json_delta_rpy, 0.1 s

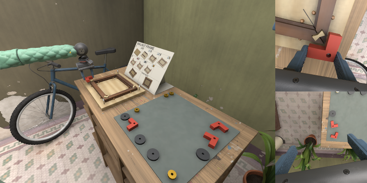R 678 -417 483, 0 0 -100, 0 100 0, 110. L 736 546 72, 0 0 -100, -96 28 0, 55. Base. Camera 284 -330 519, 64 55 -54, 64 -77 -3

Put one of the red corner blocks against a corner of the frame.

{"left": {"position": {"x": -0.7, "y": -0.1, "z": -2.3}, "grip": 0.41}}
